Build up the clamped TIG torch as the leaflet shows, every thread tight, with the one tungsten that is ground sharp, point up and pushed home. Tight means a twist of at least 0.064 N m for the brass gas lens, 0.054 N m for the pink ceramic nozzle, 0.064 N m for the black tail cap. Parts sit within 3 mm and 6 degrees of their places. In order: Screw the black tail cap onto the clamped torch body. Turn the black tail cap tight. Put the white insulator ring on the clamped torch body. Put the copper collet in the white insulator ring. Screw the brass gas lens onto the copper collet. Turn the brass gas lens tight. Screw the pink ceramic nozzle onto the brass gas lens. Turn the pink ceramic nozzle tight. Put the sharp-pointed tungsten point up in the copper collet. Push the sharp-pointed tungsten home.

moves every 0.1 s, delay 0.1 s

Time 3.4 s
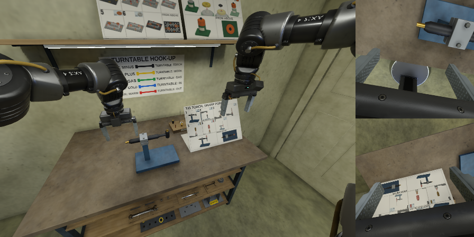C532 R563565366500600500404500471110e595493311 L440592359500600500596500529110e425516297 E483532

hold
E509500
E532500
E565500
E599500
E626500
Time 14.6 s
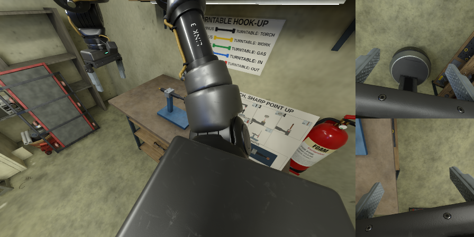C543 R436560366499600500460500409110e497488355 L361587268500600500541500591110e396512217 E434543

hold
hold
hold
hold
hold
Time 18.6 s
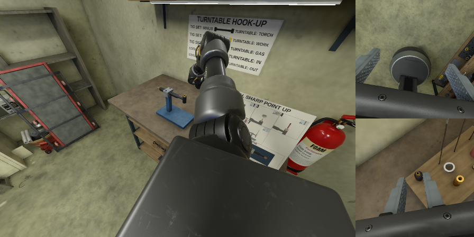C543 R577627443567567532543500410027e536533382 L361588268500600500541500591110e398512216 E434543

R503508499
R506515499
R509522501
R510526503500499500500
R510525504e513527502
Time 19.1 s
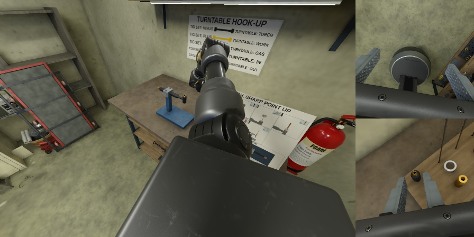C543 R580634443567567532543500410027e537538383 L361588268500600500541500591110e398512217 E434543

R508519503e515522500
R506512502e512515499
R503506501e507510500
Re503504500
hold
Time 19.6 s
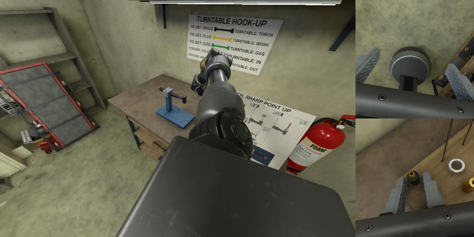C543 R583641445567567532543500410027e542547383 L361588268500600500541500591110e398512216 E434543

hold
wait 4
R499499500
hold
hold
hold
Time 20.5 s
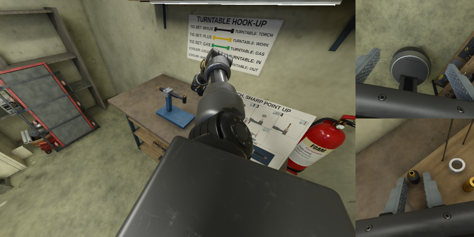C543 R582641445567567533544500410027e542548383 L361588268500600500541500591110e398512216 E434543

R500500499500500500472
hold
hold
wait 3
R500496500
R501490500
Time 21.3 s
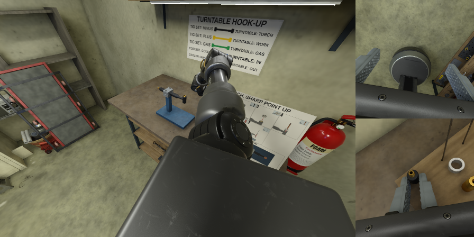C543 R582641445567567533544500410016e542548383 L361588268500600500541500591110e398512216 E434543

R500478500
R499466500
R495453500
R489445499
R479444497
